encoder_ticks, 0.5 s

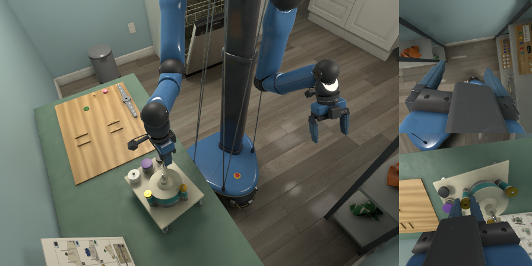R joints -26 38 74 0 -112 -129, 584 31 190, 0 0 -100, 43 90 0, 23. L joints 58 -9 145 0 -109 -18, 254 497 237, 24 40 -88, 66 -73 -15, 94. Torso joints 809. Base. Camera 936 401 930, -53 -34 -78, -50 87 -4
1750,2479,2890,2046,777,586,23,2709,1949,3702,2046,811,1842,94,809,0,0,2048

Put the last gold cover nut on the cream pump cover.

1763,2489,2861,2046,797,573,13,2711,1949,3702,2047,811,1841,94,809,0,0,2048
